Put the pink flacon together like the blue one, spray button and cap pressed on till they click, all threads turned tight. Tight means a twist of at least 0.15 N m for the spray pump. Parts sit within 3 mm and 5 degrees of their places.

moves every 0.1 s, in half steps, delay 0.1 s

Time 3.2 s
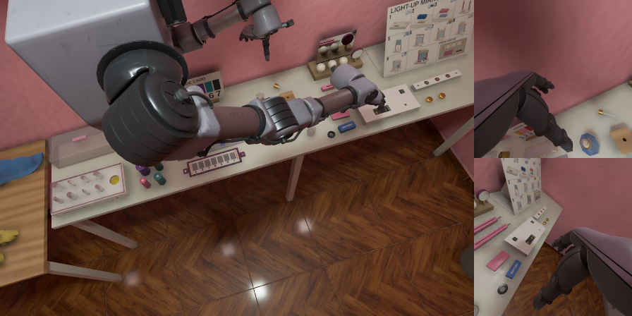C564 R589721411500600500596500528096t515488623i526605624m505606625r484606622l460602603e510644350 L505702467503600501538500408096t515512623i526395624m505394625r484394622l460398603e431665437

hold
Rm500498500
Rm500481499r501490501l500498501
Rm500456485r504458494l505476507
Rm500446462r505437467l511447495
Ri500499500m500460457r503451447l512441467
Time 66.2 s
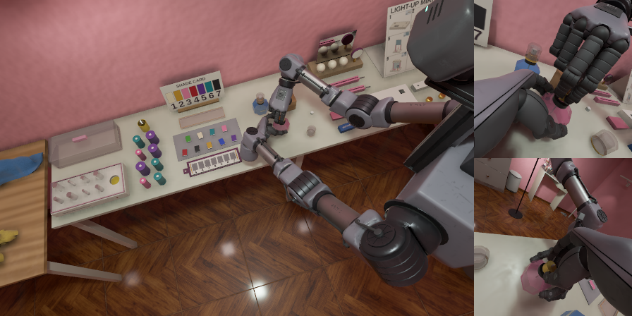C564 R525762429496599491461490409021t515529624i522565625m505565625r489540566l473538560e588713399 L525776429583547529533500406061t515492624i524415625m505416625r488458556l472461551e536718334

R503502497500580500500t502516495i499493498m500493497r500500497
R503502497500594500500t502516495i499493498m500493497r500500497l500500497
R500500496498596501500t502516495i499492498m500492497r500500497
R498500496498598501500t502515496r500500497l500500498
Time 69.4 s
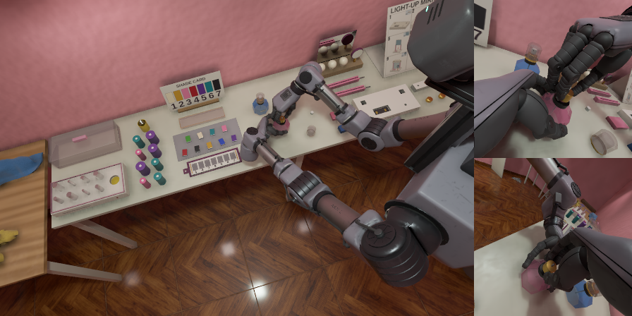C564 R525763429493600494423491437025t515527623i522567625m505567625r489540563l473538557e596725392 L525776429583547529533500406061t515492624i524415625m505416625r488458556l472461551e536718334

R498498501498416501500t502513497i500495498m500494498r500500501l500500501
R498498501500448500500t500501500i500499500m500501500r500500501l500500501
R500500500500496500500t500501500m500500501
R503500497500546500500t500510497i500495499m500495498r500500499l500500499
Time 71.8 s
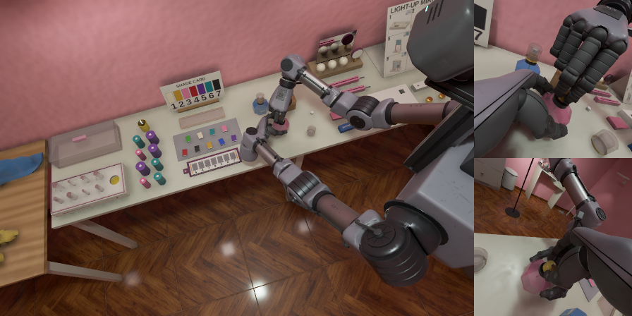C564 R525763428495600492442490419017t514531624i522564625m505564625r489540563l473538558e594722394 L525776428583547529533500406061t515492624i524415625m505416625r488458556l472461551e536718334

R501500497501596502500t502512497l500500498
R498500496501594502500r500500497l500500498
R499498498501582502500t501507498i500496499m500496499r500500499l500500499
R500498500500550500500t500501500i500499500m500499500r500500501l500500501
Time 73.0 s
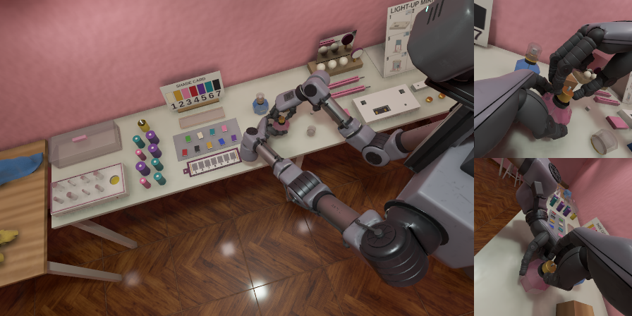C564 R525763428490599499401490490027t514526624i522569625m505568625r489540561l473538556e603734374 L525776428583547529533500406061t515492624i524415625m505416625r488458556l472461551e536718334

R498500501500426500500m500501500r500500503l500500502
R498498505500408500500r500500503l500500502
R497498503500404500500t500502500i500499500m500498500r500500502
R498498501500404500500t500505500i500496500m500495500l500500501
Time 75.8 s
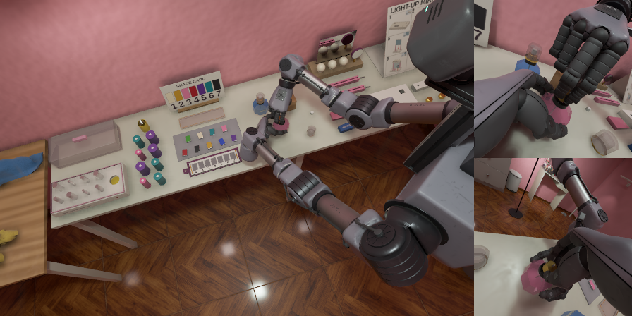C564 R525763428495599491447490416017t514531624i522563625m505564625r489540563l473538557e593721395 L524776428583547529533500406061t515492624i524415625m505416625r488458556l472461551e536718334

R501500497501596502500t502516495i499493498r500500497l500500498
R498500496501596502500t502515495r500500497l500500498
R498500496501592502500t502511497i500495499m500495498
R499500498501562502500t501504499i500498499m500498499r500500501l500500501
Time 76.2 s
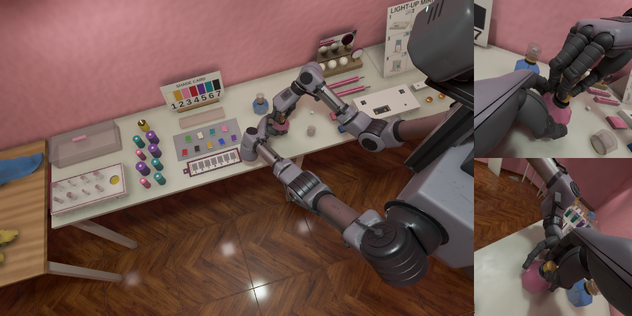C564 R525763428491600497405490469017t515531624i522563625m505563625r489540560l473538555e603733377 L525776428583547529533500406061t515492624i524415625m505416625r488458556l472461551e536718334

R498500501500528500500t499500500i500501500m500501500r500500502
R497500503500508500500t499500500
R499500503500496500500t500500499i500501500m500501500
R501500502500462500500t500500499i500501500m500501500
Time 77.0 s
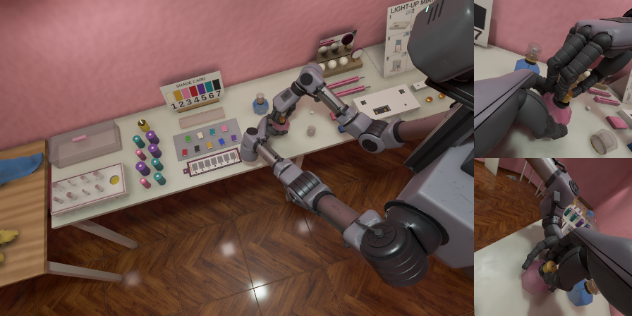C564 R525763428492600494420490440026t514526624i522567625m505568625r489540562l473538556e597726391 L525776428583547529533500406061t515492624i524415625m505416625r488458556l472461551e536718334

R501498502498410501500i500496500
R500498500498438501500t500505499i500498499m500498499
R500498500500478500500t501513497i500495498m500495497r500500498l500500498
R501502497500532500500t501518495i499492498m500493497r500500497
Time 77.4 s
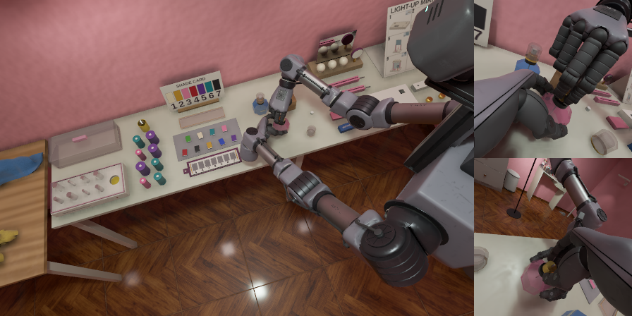C564 R525763428496599490460489409022t515527624i522565625m505564626r489540566l473538560e588714399 L525776428583547529533500406061t515492624i524415625m505416625r488458556l472461551e536718334

R501502497500572500500t502520494i499491497m500491496r500500497l500500497
R503500497500592500500r500500497
R501500497500596500500t502517495r500500497l500500498
R498500496500596500500t502516495i499492498m500492497r500500497l500500498
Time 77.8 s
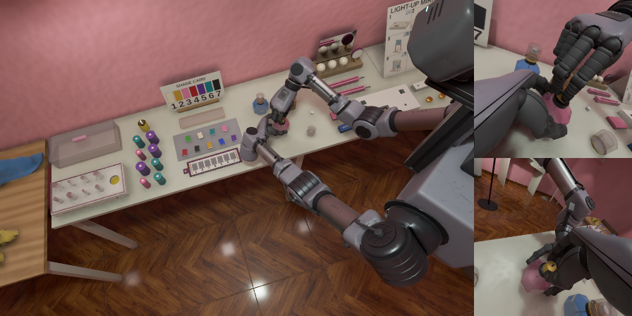C564 R525763428492600494422490439017t515531624i522563625m505563625r489540562l473538556e600729387 L525776428583547529533500406061t515492624i524415625m505416625r488458556l472461551e536718334

R499500498501592502500t501512497i500494499m500494498
R499500498501560502500t501504499i500498500m500498500r500500501l500500501
R500500500501528502500t500500499i500500499m500501500r500500502
R499500503500508500500t500499500i500501500
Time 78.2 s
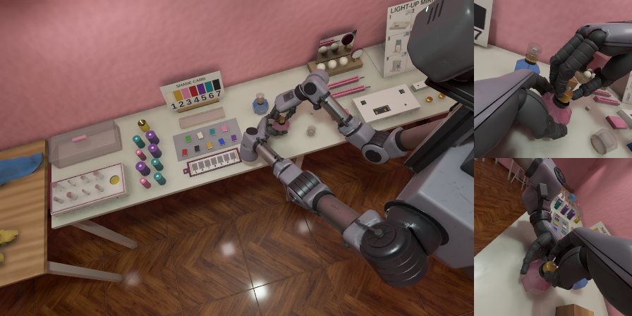C564 R525763428490599498402490486018t515530624i522564625m505563625r489540560l473538555e603734375 L525776428583547529533500406061t515492624i524415625m505416625r488458556l472461551e536718334

R499500503500496500500i500501500
R498500501500460500500t500499500i500501500m500501500
R501500502502426499500t500498500i500503500m500503500
R501498506500410500500t500497500
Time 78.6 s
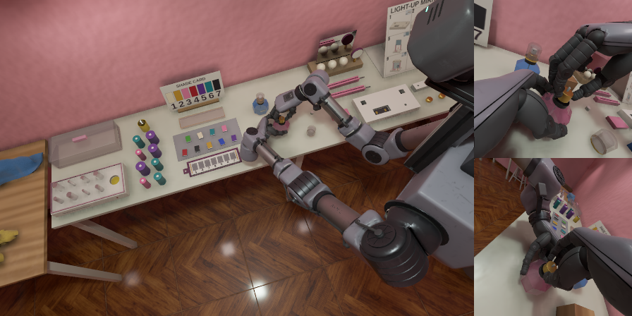C564 R525763428490599497405490471022t515528624i522565625m505565625r489540562l473538556e602732382 L525776428583547529533500406061t515492624i524416625m505416625r488458556l472461551e536718334

R500498504500404500500t500501500i500500501m500498500r500500504l500500503
R499498503498404501500t500504500i500496500m500496500
R496498502498410501500
R498498501500440500500t501505499m500498499
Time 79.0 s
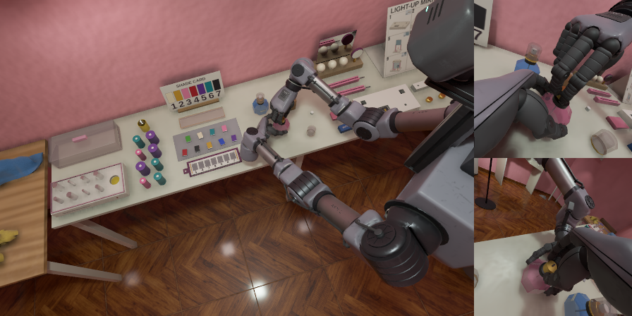C564 R525763428494599491445490417021t515528624i522565625m505564625r489540565l473538559e591717397 L525776428583547529533500406061t515492624i524415625m505416625r488458556l472461551e536718334

R500498500500478500500t501512497i500495499m500495498r500500497l500500498
R503500497499530498500t502518494i499492497m500492496
R503500497500572500500m500493497r500500497l500500497 Lt502477497i500510500m499512497r500499499l500499500
R503500497500592500500t502516495i499492498m500492497r500500497
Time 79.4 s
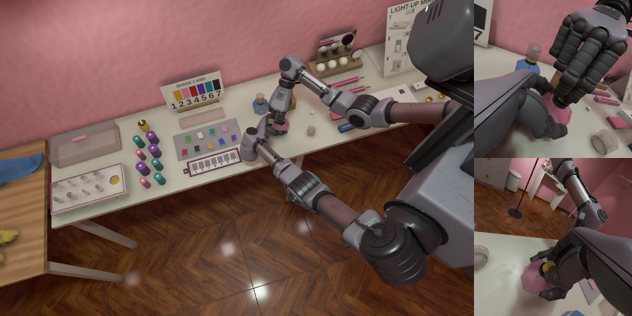C564 R525763429495599491453490412018t515530624i522564625m505563625r489540563l473538558e590716398 L525776428583547529533500406061t515492624i524416625m505416625r488458556l472461551e536718334

R500500496498596501500l500500498
R498500496500596500500r500500497l500500498
R499500498501592502500t502511497i500495498m500494498
R499500498501564502500t501504499i500498499m500498499r500500501l500500501
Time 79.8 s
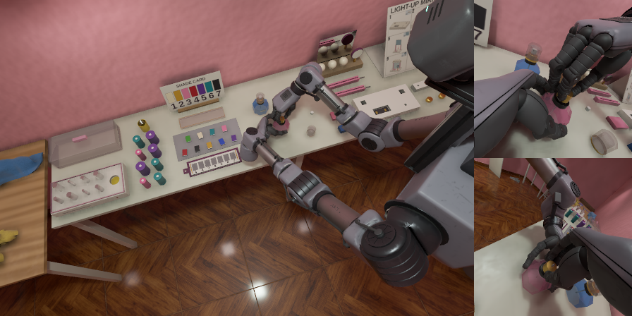C564 R525763428491600496409490460017t514531624i522563625m505563625r489540560l473538555e601731383 L525776428583547529533500406061t515492624i524415626m505416625r488457555l472460551e536718334

R500500500501530502500t500500499i500501500m500501500
R499498503500510500500t500499500
Ri500501500m500501500
Ri500501500m500501500
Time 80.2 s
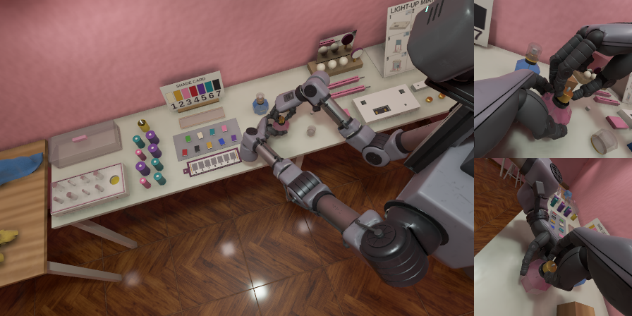C564 R525763428489599498401489489020t514529623i522565625m505565625r489540561l473538556e603734373 L525776428583547529533500406061t515492624i524415626m505416625r488457555l472460551e536718334

Rt500498500i500503500m500503500
Rt500497500i500503500m500503500
hold
R500502500502476499500t501498500i500502500m500502500r500500502l500500501
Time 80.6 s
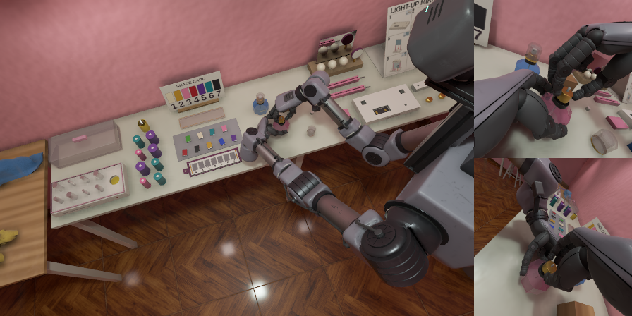C564 R525763428490599499401490489026t514526624i522568625m505567625r489540561l473538556e603734373 L525776428583547529533500406061t515492624i524415626m505416625r488457555l472460551e536718334

R501502502502438499500r500500503l500500502
R500500504500412500500t501499500r500500504l500500503
R499498507498406501500i500501500r500500503
R499498503498402501500t500503500i500497500m500497500
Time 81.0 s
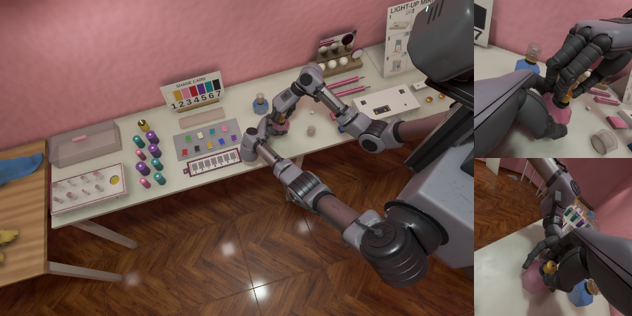C564 R525763428492600495416490447029t515525624i522569625m505569625r489540565l473538559e601730384 L525776428583547529533500406061t515492624i524415626m505416625r488457555l472460551e536718334

R499498503500404500500i500496500m500496500
R498496501500426500500m500496500
R500496500498460501500t500503500i500496500m500496500
R502502499500510500500
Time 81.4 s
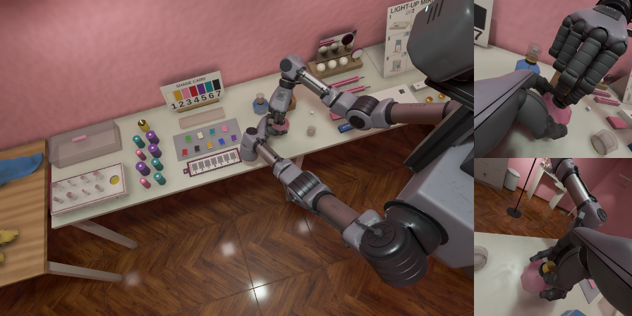C564 R525763428496599490462489408022t515528624i522565625m505564625r489540566l473538559e588713399 L525776428583547529533500406061t515492624i524415626m505416625r488457555l472460551e536718334

R504502498500558500500t500499500i500501500m500501500
R503502497500586500500t501508498i500497499m500496498r500500499l500500499
R503502497500596500500t502517495i499492498m500492497r500500497l500500497
R499500498500598500500t502521493i499489497m500489496
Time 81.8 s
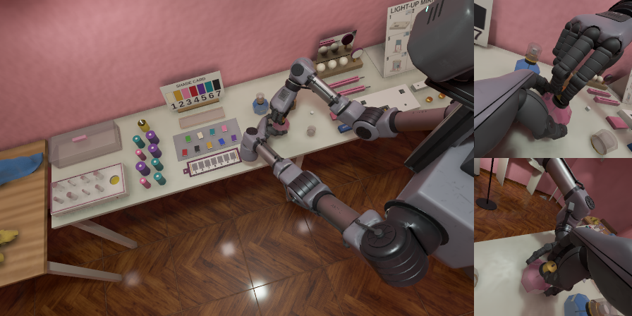C564 R525763428492600494421490440018t515530623i522564625m505563625r489540564l473538558e599727389 L525776428583547529533500406061t515492624i524415626m505416625r488457555l472460551e536718334

R499500498498596501500t502519494i499491497m500491496r500500497l500500498
R499500498501572502500t501509498i500496499m500496499r500501500l500500501
R500500500501540502500t500499500i500501500m500501500r500500502
R498500501502516499500i500501500m500501500
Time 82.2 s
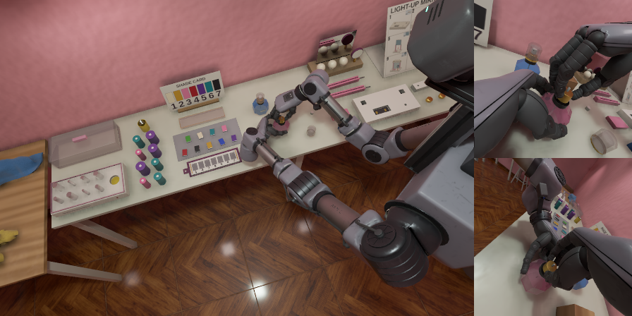C564 R525763428489599498401489487019t515530624i522564625m505564625r489541563l473538557e603734374 L525776428583547529533500406061t515492624i524415626m505416625r488457555l472460551e536718334

R499500503502504499500t500499500i500501500m500501500
R501500502500474500500t500499500i500501500m500501500
R501500502500436500500t500499500i500502500m500502500
R500498504500414500500t500498500i500503500m500503500
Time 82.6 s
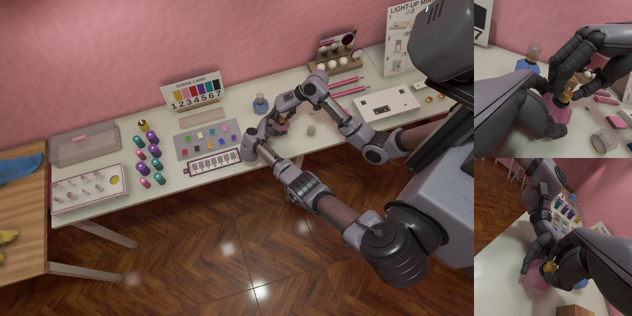C564 R525763428490600497406490469022t514528624i522566625m505565625r489540564l473538558e602733380 L525776428583547529533500406061t515492624i524415626m505416625r488457555l472460551e536718334

R498498505500406500500t501498501i500501500m500501500r500500502l500500502
R499500503498404501500t501503500i500496500m500496500
R499498503498406501500t500504500
R499496503500426500500t500503500i500499500m500499500
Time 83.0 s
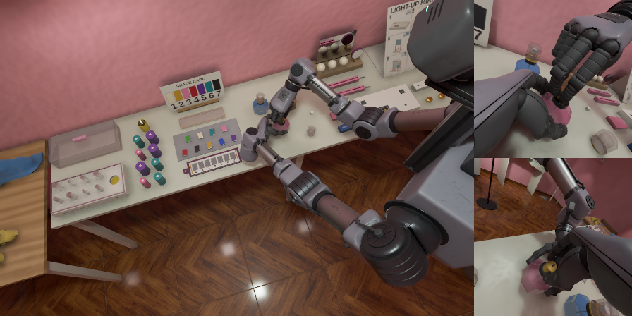C564 R525764428494599492440490421021t515528624i522565625m505565625r489540566l473538559e595723393 L525776428583547529533500406061t515492624i524415626m505416625r488457555l472460551e536718334

R500496500500462500500t501510498i500497499m500497499r500500498l500500498
R501500497500510500500t501518495i499492498m500493497r500500497
R501502497500558500500t501518494i499492497r500500497l500500497
R503502497500586500500i499491498m500491497r500500497
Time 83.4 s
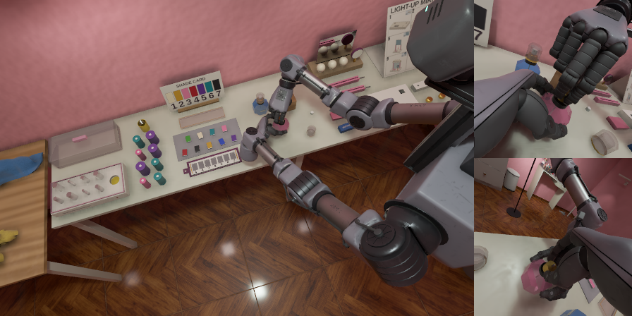C564 R525763428494600492445490417017t514531624i522564625m505564625r489540564l473538557e592719396 L525776428583547529533500406061t515492624i524415626m505416625r488457555l472460551e536718334

R503500497498594501500t502515496i499493498m500492497r500500497l500500498
R498500496498598501500t503513496r500500497l500500498
R497500497500596500500t503512497i500494499m500493498l500500498
R499500498501574502500t501506498i500497499m500497499l500500499
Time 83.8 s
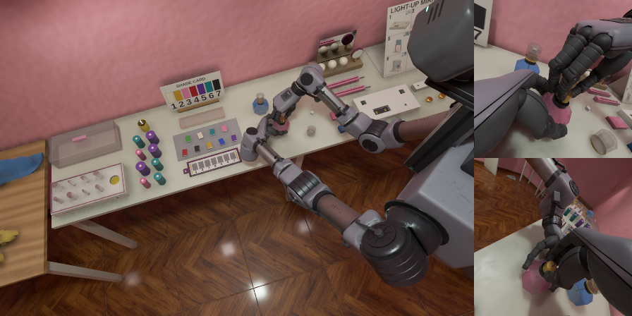C564 R525763428491600497405490472018t515530624i522563625m505563625r489540560l473538555e602733379 L525776428583547529533500406061t515492624i524415626m505416625r488457555l472460551e536718334

R500500500501540502500t499501500i500501500m500501500r500500502l500500501
Rt499500500r500500502
Ri500501500m500501500
R501500502500476500500t500500499i500501500m500501500
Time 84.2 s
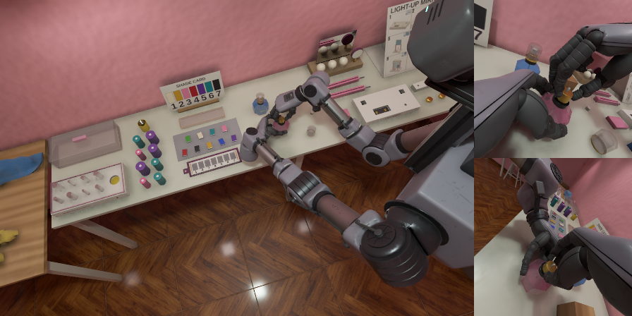C564 R525763428489599499401489489021t514529624i522565625m505565625r489540562l473538555e603734373 L525776428583547529533500406061t515492624i524415626m505416625r488457555l472460551e536718334

R500502500500438500500t500499500i500502500m500502500
R499500503500414500500t500496500i500504500m500504500
R498498505500406500500t501498500i500501500m500501500r500500502l500500503
R497498503500402500500t501503500i500496500m500496500r500500504l500499504 Li500510500m499512498
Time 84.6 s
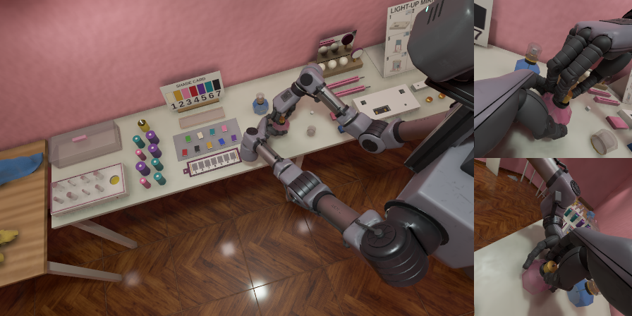C564 R525764428492600494422490439027t514526624i522568625m505568625r489540562l473538556e598727389 L525776428583547529533500406061t515492624i524415626m505416625r488457555l472460551e536718334

R499498503500406500500t501508499i500496499m500496499r500500503l500500503 Li500510500m499512498
R499496503498428501500t500501500i500499500m500499500r500500502 Li500510500m499512498
R500496500498460501500m500499500 Li500510500m499512498
R499498498500510500500t500507499i500496500m500496499r500500499l500500499 Li500510499m499512497
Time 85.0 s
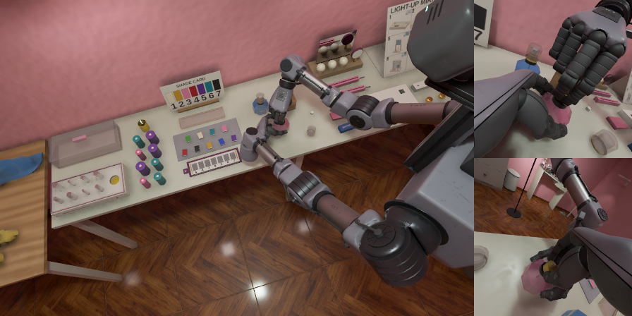C564 R525763428495599490460489409021t515529624i522565625m505565625r489540566l473538559e589715399 L525776428583547529533500406061t515492624i524415626m505416625r488457555l472460551e536718334

R501502497501558497500t502517495i499492498m500492497r500500497l500500497 Li500510499m499512497
R503502497499586498500t502522493i499490497m500491496 Li500510499m499512497
R503502497500596500500t502517494i499492497r500500497l500500498 Li500510500m499512498
R500502496501596502500t502515496m500492498r500500497l500500498 Li500510500m499512498
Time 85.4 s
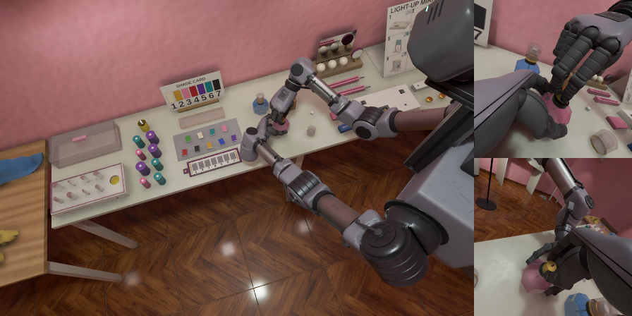C564 R525763428493600494420490440017t514531624i522563625m505563624r489540562l473538556e598727389 L525776428583547529533500406061t515492624i524415626m505416625r488457555l472460551e536718334

R498500496501596502500t503513496i499493498m500494498l500500498 Li500510500m499512498
R499500498499576503500t501507498i500497499m500497499r500500499l500500499 Li500510500m499512498
R500500500501540502500t500501500i500500501m500500499r500500502l500500501 Li500510500m499512498
R501500502500516500500t500500499i500501500m500501500 Li500510500m499512498
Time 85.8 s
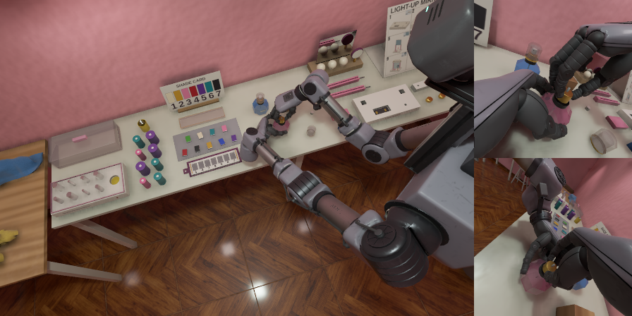C564 R525763428489599499401489487018t514530624i522564625m505563625r489540561l473538555e603734374 L525776428583547529533500406061t515492624i524415626m505415625r488457555l472460551e536718334

Rt500499500i500501500 Li500510499m499512497
R501502502502476499500m500501500 Li500510499m499512497
R498502501502438499500t500499500i500502500m500501500 Li500510499m499512497
R500498504500412500500t500497500i500504500m500504500 Li500510500m499512498
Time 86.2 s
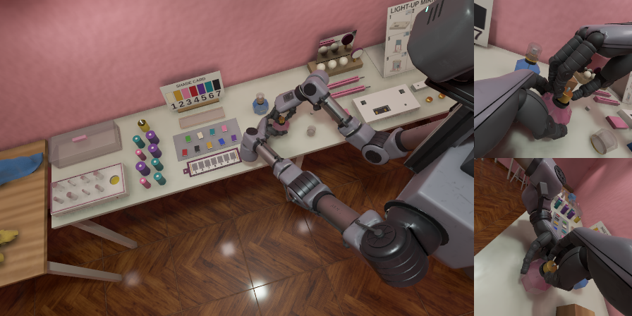C564 R525764428490600497405490469022t514528624i522565625m505565625r489540562l473538556e602733379 L525776428583547529533500406061t515492624i524415625m505416624r488457555l472460551e536718334

R500498504498404501500t501498500i500501500m500502500r500500503l500500503 Li500510499m499512498
R499498503498406501500i500499500m500500501r500500504l500500504 Li500510500m499512499
R499498503500408500500t502510498i500495499m500495499r500500502l500500502 Li500510500m499512498
R499496503500428500500t501501500i500499500m500499500r500500501l500500501 Lt502478498i500510500m499512498
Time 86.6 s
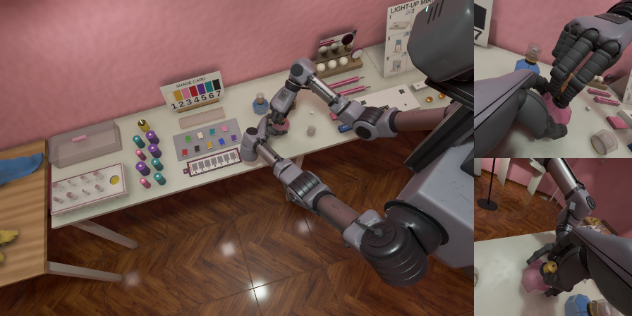C564 R525764428494599492447490416022t515528624i522565625m505565625r489540566l473538559e592719396 L525776428583547529533500406061t515492624i524415626m505416625r488457555l472460551e536718334

R498498501500460500500t500497501i500498500m500497500 Li500510500m499512498
R499500498500510500500t500506499i500497500m500496499r500500499l500500499 Lt502477498i500510500m499512498
R501502497500558500500t501518495i499491498m500491497r500500497l500500497 Lt502477497i500510499m499512497
R505502497500588500500t502525491i499488496m500489495 Li500510499m499512497
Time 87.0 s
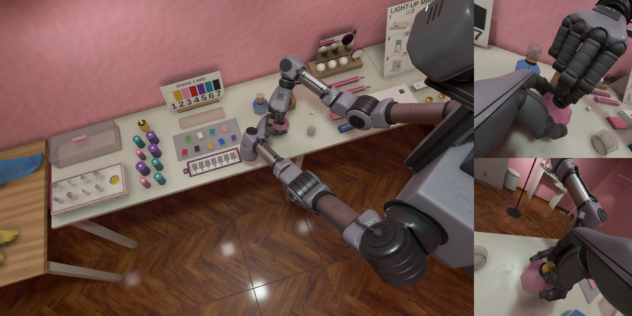C564 R525763428495599492452490413019t515529624i522564625m505563625r489540565l473538559e589715398 L524776428583547529533500406061t515492624i524415626m505416625r488457555l472460551e536718334

R503502497500594500500t503520493i499490496r500500497l500500498 Li500510499m499512497
R500500496498598501500t503518495i499490497m500490496r500500497l500500498 Li500510500m499512498
R498500496498596501500t503515496i499491498m500492497l500500498 Li500510500m499512498
R499500498500574500500t501508498i500496499m500496499r500500499l500500499 Li500510500m499512498
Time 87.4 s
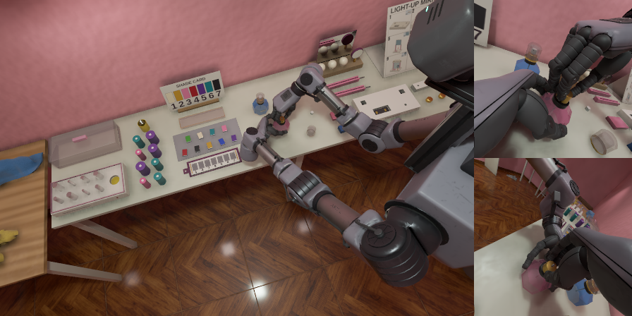C564 R525763428490599497405490471017t514530624i522563625m505562625r489540561l473538555e602733379 L525776428583547529533500406061t515492624i524415626m505416625r488457555l472460551e536718334

R500500500501540502500t500501500i500500499m500501500r500500502l500500501 Li500510500m499512498
R501500502501516502500t500500499i500501500 Li500510500m499512498
R501500502 Li500510500m499512498
Rt500500499i500501500m500500499 Li500510500m499512498
